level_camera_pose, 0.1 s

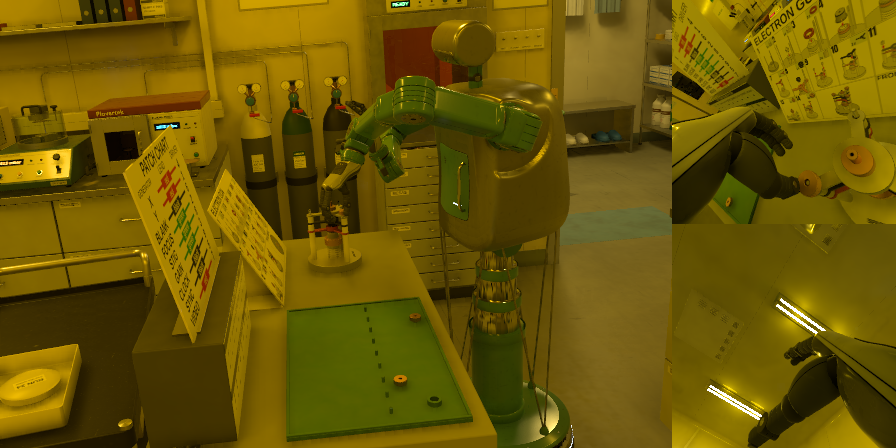R -1 354 2053, -91 -36 -22, 35 -93 8, 96, tips 15 -12 123, 21 106 124, 4 106 125. L -38 530 1700, 1 100 0, 66 0 75, 38, tips 9 -19 124, 24 -72 125, 7 -72 125. Base. Camera 702, -2 31 95, 100 8 0
R500588763409464478535407508096t500500500i500500500m500500500 L490633675501600500566500575038t500500500i500500500m500500500 B500500500

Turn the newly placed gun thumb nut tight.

R500589763 L487633677500600500566500575033t506495499i500499500
